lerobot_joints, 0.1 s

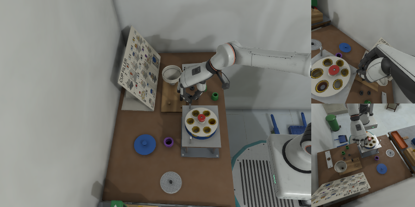R joints 30 -1 109 15 49 -60, 573 -192 233, 1 1 -100, 100 1 1, 6, tips 20 53 176, 34 81 178, 9 81 177, -14 61 79, -31 60 72. Torso joints 376. Base. Camera 596 445 1173, 13 -53 -84, -99 -8 -10
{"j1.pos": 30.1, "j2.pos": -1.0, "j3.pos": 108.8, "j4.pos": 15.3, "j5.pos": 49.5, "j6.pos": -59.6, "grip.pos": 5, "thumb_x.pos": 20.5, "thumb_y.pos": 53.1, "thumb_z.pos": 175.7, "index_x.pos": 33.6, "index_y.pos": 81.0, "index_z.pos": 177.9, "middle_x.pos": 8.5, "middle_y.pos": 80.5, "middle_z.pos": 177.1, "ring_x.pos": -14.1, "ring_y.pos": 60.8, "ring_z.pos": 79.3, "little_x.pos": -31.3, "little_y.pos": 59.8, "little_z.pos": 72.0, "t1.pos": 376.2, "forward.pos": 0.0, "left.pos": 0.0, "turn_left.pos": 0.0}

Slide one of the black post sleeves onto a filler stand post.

{"j1.pos": 30.1, "j2.pos": -0.8, "j3.pos": 109.4, "j4.pos": 16.0, "j5.pos": 48.6, "j6.pos": -60.0, "grip.pos": 0, "thumb_x.pos": 22.3, "thumb_y.pos": 63.0, "thumb_z.pos": 172.8, "index_x.pos": 32.4, "index_y.pos": 74.3, "index_z.pos": 175.9, "middle_x.pos": 8.4, "middle_y.pos": 76.7, "middle_z.pos": 175.6, "ring_x.pos": -14.2, "ring_y.pos": 60.5, "ring_z.pos": 79.5, "little_x.pos": -30.8, "little_y.pos": 59.8, "little_z.pos": 72.0, "t1.pos": 376.2, "forward.pos": -0.1, "left.pos": -0.1, "turn_left.pos": 0.0}
